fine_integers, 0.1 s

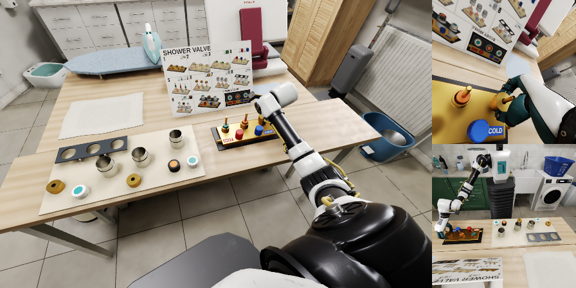R 511 -538 65, 0 0 -100, 83 -56 0, 38, tips 14 20 124, 24 73 126, 6 74 125, -10 41 59, -21 40 53. Base. Camera 81 -44 630, 54 -32 -78, -48 -88 2
51062,-53765,6469,-27719,-14738,-28,3792,1424,2036,12427,2433,7293,12554,603,7362,12534,-1003,4091,5900,-2100,3968,5338,0,0,0

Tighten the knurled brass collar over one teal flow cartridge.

51122,-53740,6460,-30643,-6878,23,2338,1729,3426,12180,2231,6488,12403,596,6650,12328,-1013,4155,5726,-2115,4032,5186,-7,1,-4
